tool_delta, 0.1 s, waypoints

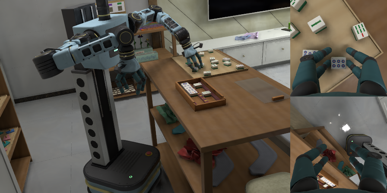R -105 459 1072, 1 100 0, -89 0 45, 56, tips 19 -36 131, 19 36 131, -19 36 131, -19 -36 131. L 255 612 1667, 38 91 -16, -40 0 -92, 33, tips 19 25 131, 19 -24 131, -19 -26 131, -19 27 131. Base. Camera 648, -5 42 91, 99 11 0

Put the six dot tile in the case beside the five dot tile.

R500500500t500500500i500499500m500499500r500501500 L507502487500501499482t500494498i500511497m500513497r500488497 B500500500
